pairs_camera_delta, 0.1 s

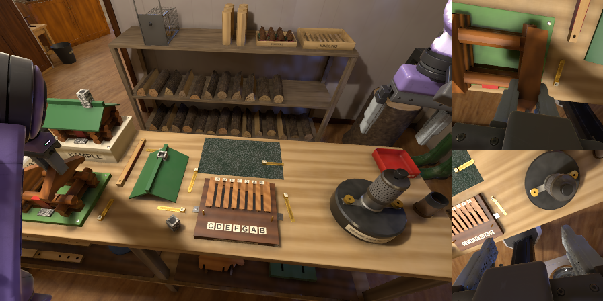R 341 -40 422, 0 69 73, 95 23 -22, 94. L -488 50 596, 0 69 72, 99 10 -11, 27. Base. Camera 1488, 0 -69 -73

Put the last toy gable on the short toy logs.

R: position x=+0 y=+0 z=+0 | L: position x=-6 y=-2 z=+1 rotation rx=+0.0 ry=-1.9 rz=-2.0 grip=-9 | base forward=+0 left=+0 turn_left=+0.0
